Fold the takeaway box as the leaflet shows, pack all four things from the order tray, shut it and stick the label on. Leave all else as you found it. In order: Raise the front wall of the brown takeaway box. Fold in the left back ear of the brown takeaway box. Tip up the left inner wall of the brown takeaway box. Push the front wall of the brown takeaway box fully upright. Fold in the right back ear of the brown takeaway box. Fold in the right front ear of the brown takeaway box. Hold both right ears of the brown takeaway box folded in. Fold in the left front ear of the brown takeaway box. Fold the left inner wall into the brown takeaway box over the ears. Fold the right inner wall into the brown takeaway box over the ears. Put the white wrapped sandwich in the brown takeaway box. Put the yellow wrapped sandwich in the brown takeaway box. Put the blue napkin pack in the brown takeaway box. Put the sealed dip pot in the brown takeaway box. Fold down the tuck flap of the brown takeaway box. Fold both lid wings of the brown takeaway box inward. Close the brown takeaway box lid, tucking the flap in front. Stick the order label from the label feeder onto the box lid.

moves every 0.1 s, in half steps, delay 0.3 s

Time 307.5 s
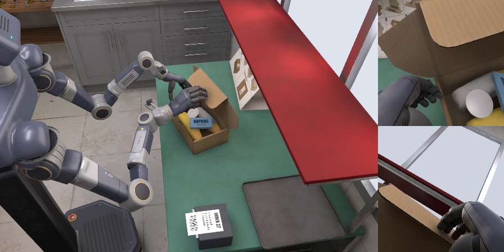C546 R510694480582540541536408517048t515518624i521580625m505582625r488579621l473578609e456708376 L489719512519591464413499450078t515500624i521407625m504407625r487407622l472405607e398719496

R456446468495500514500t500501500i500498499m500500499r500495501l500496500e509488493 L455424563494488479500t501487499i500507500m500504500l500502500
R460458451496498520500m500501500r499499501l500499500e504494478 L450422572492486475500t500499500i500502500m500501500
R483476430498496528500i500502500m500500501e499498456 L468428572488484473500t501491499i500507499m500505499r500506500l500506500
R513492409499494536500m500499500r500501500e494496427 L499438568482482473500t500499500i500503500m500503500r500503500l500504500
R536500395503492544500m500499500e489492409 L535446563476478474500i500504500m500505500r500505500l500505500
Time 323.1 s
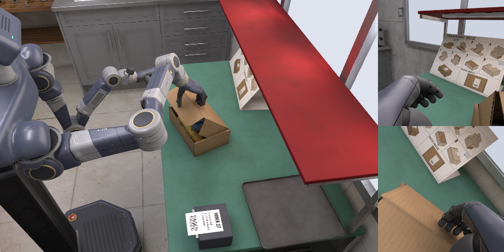C546 R499696477489599494588513546068t515505624i521588625m504588625r487589622l473591609e472644389 L471705517569570483451529418078t515500624i521407625m504407625r487407622l473405607e372733477

R498502496502500496500t500508500i500496500m500498500 L542508499503534534500
R498504494507500491500 L543516491502526526500
R499508488512502479500t500507500i500495500m500497500r500497500l500498500 L546528482501514514500
R499512484514502469500t500507500i500495500m500496500r500497500l500497500 L544536475502506506500
R499514484517500465500i500495500m500496500r500497500e503496466 L538538475
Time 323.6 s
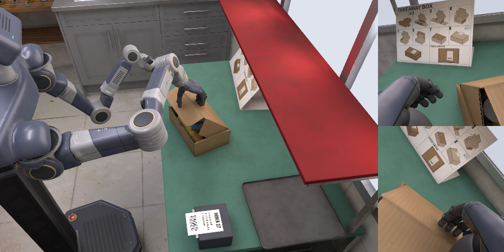C546 R499696477490599495588511546066t515507624i521587625m504588625r487584622l473586610e472644388 L481708517530589467418506442078t515500624i521407625m504407625r487407622l473405607e398720493

R497518488519500463500t499506500i500495500m500496500r500497500l499497500e502500474 L528534478
R497518492519502465500t499506500i500495500m500497500r500496500l499497500 L515532485
R496518496519500467500t498506500i500495500m500497500r500496500l500497500 L507526491
R496520496519500467500t498506499m500497500r500496500l500497500 L502518494
R494522494517500465500t498506499i500496500m500496500r500499500l500497500e504528502 L500518494
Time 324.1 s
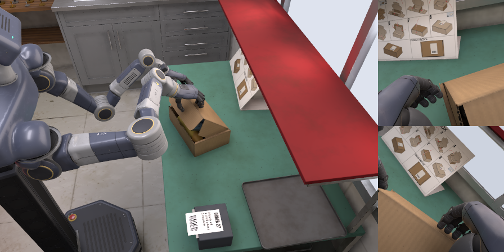C546 R500699475517598508587481545054t516514624i521582625m504583625r487580622l473581610e473643380 L492717512521592465414500449078t515500624i521407625m504407625r487407622l473405607e401718492

R494522494517500467500i500496500r500499500l500497500
R494524496516500469500r500498500
R492528493516500471500
R489530493514500473500 Lt499498501
R487528491512500477500e501536516 Lt499497501
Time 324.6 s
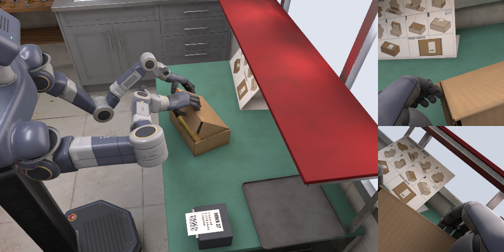C546 R499703475546586523576449540045t516519624i521578625m504579625r487577622l472577610e474650379 L493719511521591465414500448079t516501624i521407625m504407625r487407622l473405607e401719491

R487526491510500481500t499501500
R487522491507500487500t500499500i500499500r500499500 Lt498497500
R487516491500500498500i500501500m500501500r500501500l500501500 Lt498496500
R489508491493500513500
R491500493486502527500
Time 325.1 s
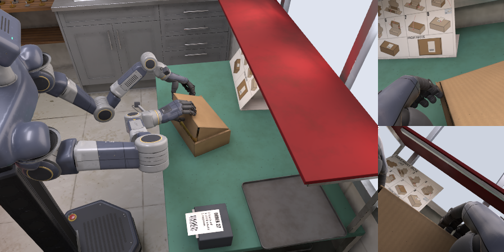C546 R496709473563570533562429532043t516519624i521577626m504578625r487576622l473576610e474661381 L493719511520591465414499449080t516501624i521407625m504407625r487407622l473405607e402719492

R491494493479502540500e501456484 Lt498495501e489508493
R492492493474500548500e499444484
R491496493474500548500i500497500m500498500r500498500
R490506495478500544500i500496500m500497500 Lt498494501
R490520495483498537500m500496499
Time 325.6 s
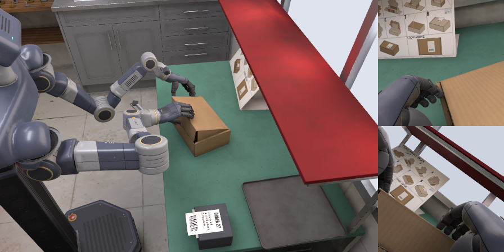C546 R493711471551582526573443537047t516518624i522580626m504581626r487578622l473577610e474658379 L493719511520591465414499449080t515501624i521407625m504407625r487407622l473405607e402719492

R492530495486498527500i500496499m500495499e500500502
R492532497490500519500e499502510
R496530498493500513500 Lt498494500
R498524498495500510500i500501500m500497500
R498518498498500506500i500502501 Lt497493500
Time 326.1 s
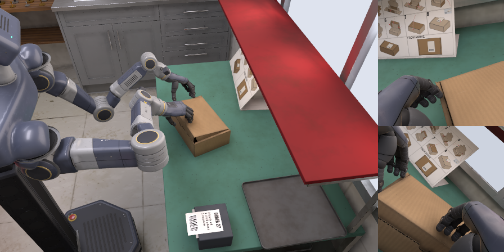C546 R489716469516598508587482545045t516518624i522577625m504579625r487577622l473577610e474652378 L493719511520591465414499449079t515501625i521407625m504407625r487407622l473405607e402718492

Rm500498500
R500504498498502502500
Ri500501500
R502502500500500500500m500501500 Lt498493501
hold
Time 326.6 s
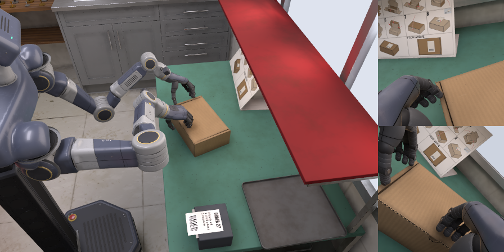C546 R488721469510599505588489546044t516518624i522577626m504577625r487577622l473577610e474653378 L493719511520591465414499449079t515501624i521407625m504407625r487407622l473405607e402718492

R500502498
R500498498t500501500i499498500m500499500r500499499l500501500 L500514496
R502490498500500498500t500507500i499495500m500498500 L500506496
R504476494505500492500t500514498i499491499m500496499r500495500l500497500 L500492500t499490500i500508500m500508500r500507500l500504502
R507462487507502487500t501524495i500487498m500493499r500495500l500495500 L500468504504504496500t500487500i500512500m500512500r500511500l500509502
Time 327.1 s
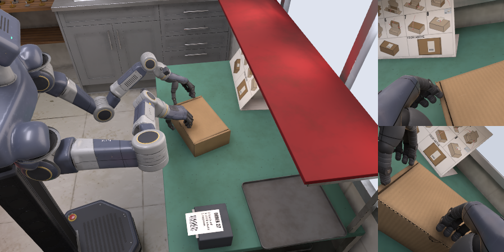C546 R488721469510599505588489546044t516518624i522578625m504577625r487577622l473577610e474654379 L493719510520591465414499449079t515500624i521407625m504407625r487407622l473405607e402718492

R509452467510502481500t499498501i500498500m500498501r500498500l500500499e497472464 L505452510508512497500t501489500i500512500m500512500r500511500l500510502
R511446441514500471500t499493502i500500501m500497501r500497500l500497500 L517454517516526499500t501490500i500512500m500512500r500512500l500511500
R515450417517500467500m500498501 L526468520522540502500t501490500i500512500m500512500r500512500
R518458405517502467500m500497500e482492400 L534480523524548502500t500491500i500512500m500512500r500512500l499504498
R516472399514504471500e474498400 L538490525526550502500t500491500i500512500m500512500r500513500l499508499
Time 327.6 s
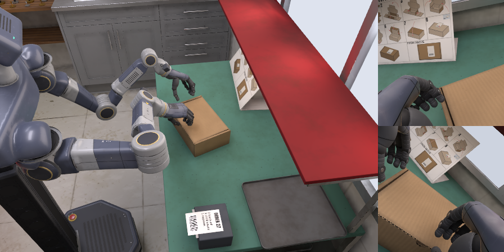C546 R491713466519598510587479544018t516536621i521566624m504571625r487572621l473574609e474650374 L494714512519592466412501452056t514489624i521417625m504417625r487416622l473415610e404716494

R514490395510508477500e470506399 L538492527526550502500t500490500i500511500m500511500r500511500l500512500
R513502393508510481500e462518401 L536492525526552502500t500490500i500505500m500506500r500506500l500512500
R513508391507512483500e453520404 L536492525526550502500t500498499m500501499r500504499l500509500
R513512391505512484500e445516407 L530494522522544502500t501490497i499507498m500504499
R513512391505512484500e437514413 L523492516516532499500t500499500i500501500m500501500r500501500l500502500
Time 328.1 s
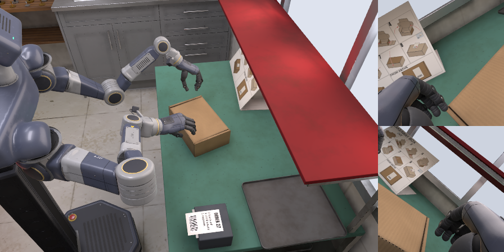C546 R496704441545587521578450537029t515525624i521569626m504569625r487569622l473572610e468648347 L503709519505598483400504495024t515475625i521436626m504436626r487435622l472428609e414701503

R511512391505512484500e426518416 L511496509510520499500t501490497i500505498m500503499
R513510393505512484500e422512424 L502498504506510498500t502482494i500509497m500505498
R512510395505512484500e419510433 L498498502t500501500i500499500m499500500
R512510397505512484500e416512441 Lt500498500i500501500m500501500
R511510409505510486500e427512458 Lt499510504i500495502m500497502
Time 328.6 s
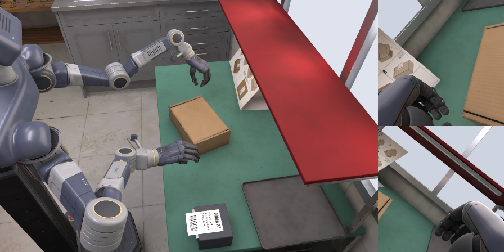C546 R500706411560577520573436525029t515525624i521569626m504569625r487569622l473572610e451652322 L511708524500600499405500530010t515466623i521441625m504440625r487439622l472437609e421685508

R507508432503508490500 Lm500498501
R503502460500506494500
R501500484500502496500
Li500499500
hold
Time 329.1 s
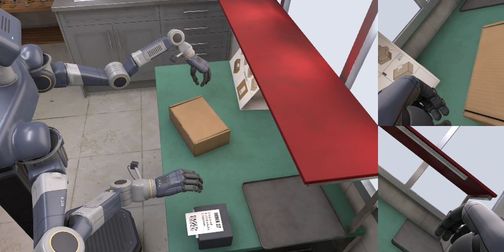C546 R504709386571568517566427515029t515525624i521569626m504569625r487569622l473572610e430655308 L511708525500600500405500532009t515464624i521441625m504440625r487439622l472437609e421685508

hold
hold
hold
R498496500
hold
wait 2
